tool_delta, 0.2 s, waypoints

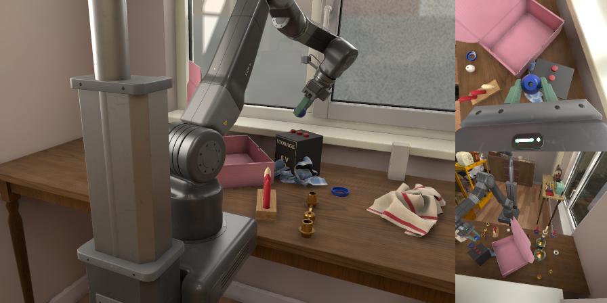R 248 260 1248, -45 85 28, 53 0 85, 39. Base. Camera 1373, 0 31 95, 100 -2 0

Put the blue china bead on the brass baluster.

R552485494500500500490
